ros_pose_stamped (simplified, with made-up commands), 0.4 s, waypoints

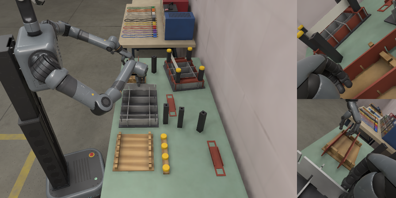R 568 36 136, -1 3 -100, 30 95 3, 0, tips 17 40 123, 24 55 125, 6 54 124, -13 53 120. L 579 381 84, 0 0 -100, -95 32 0, 30, tips 17 -24 124, 26 -70 125, 6 -70 125, -15 -70 121. Base. Camera 239 -1153 1044, 24 73 -64, 95 -32 -1
right_pose: {position: {x: 0.5677, y: 0.0361, z: 0.1362}, orientation: {x: -0.149, y: -0.989, z: -0.014, w: 0.009}}
right_gripper: {position: 0.0000}
right_thumb: {thumb_x: 0.0168, thumb_y: 0.0401, thumb_z: 0.1234}
right_index: {index_x: 0.0242, index_y: 0.0552, index_z: 0.1246}
right_middle: {middle_x: 0.0056, middle_y: 0.0544, middle_z: 0.1242}
right_ring: {ring_x: -0.0132, ring_y: 0.0534, ring_z: 0.1204}
left_pose: {position: {x: 0.5791, y: 0.3811, z: 0.0841}, orientation: {x: -0.584, y: 0.812, z: -0.001, w: 0.001}}
left_gripper: {position: 0.0297}
left_thumb: {thumb_x: 0.0170, thumb_y: -0.0236, thumb_z: 0.1237}
left_index: {index_x: 0.0256, index_y: -0.0698, index_z: 0.1248}
left_middle: {middle_x: 0.0056, middle_y: -0.0697, middle_z: 0.1247}
left_ring: {ring_x: -0.0147, ring_y: -0.0701, ring_z: 0.1205}
base: {forward: 0.0000, left: 0.0000, turn_left: 0.000}

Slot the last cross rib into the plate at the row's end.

right_pose: {position: {x: 0.5935, y: 0.1090, z: 0.1283}, orientation: {x: -0.150, y: -0.988, z: -0.023, w: 0.006}}
right_thumb: {thumb_x: 0.0199, thumb_y: 0.0641, thumb_z: 0.1133}
right_index: {index_x: 0.0232, index_y: 0.0392, index_z: 0.1176}
right_middle: {middle_x: 0.0056, middle_y: 0.0470, middle_z: 0.1206}
right_ring: {ring_x: -0.0131, ring_y: 0.0511, ring_z: 0.1193}
left_pose: {position: {x: 0.5786, y: 0.3816, z: 0.0847}, orientation: {x: -0.584, y: 0.812, z: -0.002, w: 0.001}}
left_gripper: {position: 0.0299}
left_thumb: {thumb_x: 0.0170, thumb_y: -0.0234, thumb_z: 0.1237}
left_index: {index_x: 0.0256, index_y: -0.0705, index_z: 0.1248}
left_middle: {middle_x: 0.0056, middle_y: -0.0698, middle_z: 0.1247}
left_ring: {ring_x: -0.0148, ring_y: -0.0702, ring_z: 0.1205}
base: {forward: -0.0006, left: 0.0000, turn_left: 0.000}
